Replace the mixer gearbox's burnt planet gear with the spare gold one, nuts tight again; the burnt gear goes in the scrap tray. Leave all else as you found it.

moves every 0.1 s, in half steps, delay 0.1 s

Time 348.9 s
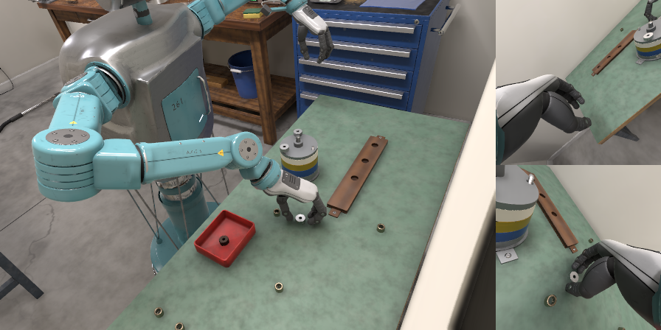C541 R510649371500600500598500479030t515524625i524569625m507570625e424576345 L535612488500600500421500561030t515476625i523430626m506431625e506574575

hold
Rt501505500i500497500m499497500
Rt501507500i500495500m499495500
Ri500495500m500495500
Rt500505500i499495500m500495500
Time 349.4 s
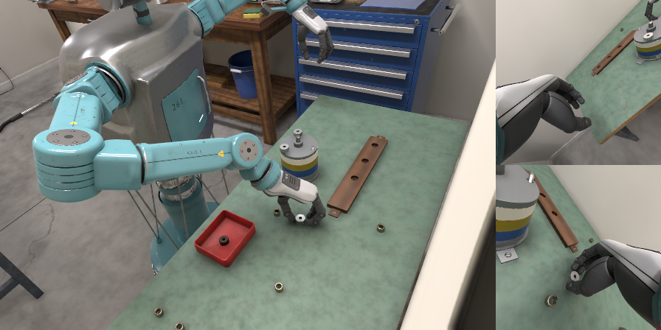C541 R510650371500600500598500479022t515529625i524565625m506566625e424576345 L535612488500600500421500561030t515476625i523430626m506431625e506574575

Rt500505500i499495500m500495500
Rt499500500i500499500m500495500
Rt500504498i500498499m500499499
R500502500t501510497i499496498m500498498
Rt501515495i499494498m500496497
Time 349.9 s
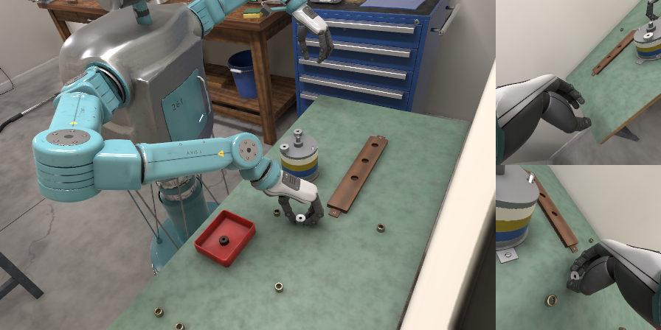C541 R510650371500600500598500479017t515531624i524562625m506563625e424576345 L535612488500600500421500561030t515476625i523430626m506431625e506574575

Rm500494498
hold
Rt501512497i499493498
hold
hold
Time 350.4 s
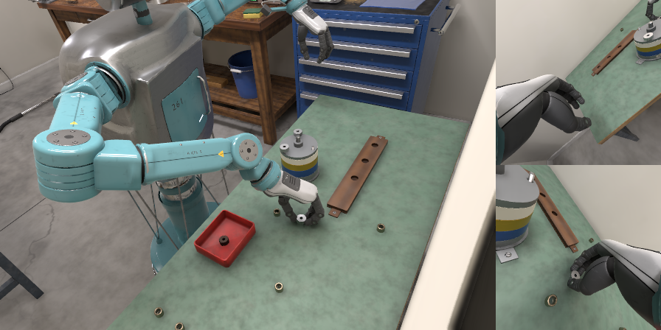C541 R510650371500600500598500479015t515533624i524562625m507563625e424576345 L535612488500600500421500561030t515476625i523430626m506431625e506574575

R500480500
R500458503500498500500
R502432507500490500500
R505416512500478500500e486460504 Le501500501
R511410526500460500500e489458506
